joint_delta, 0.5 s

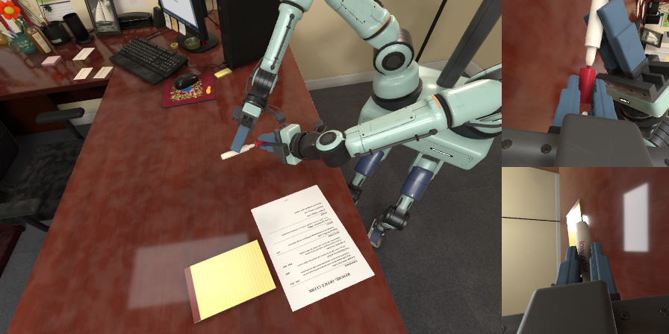R joints 65 22 38 111 -71 -30 86, 457 -383 125, 90 19 -39, -26 -47 -84, 15. L joints -29 60 11 67 46 34 -24, 390 -330 124, -2 -89 -45, -24 -44 87, 17. Torso joints 246. Camera 761 -17 654, -42 -43 -80, -62 78 -10

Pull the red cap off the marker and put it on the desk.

R500500500501500500500485 L521465529579517463461483
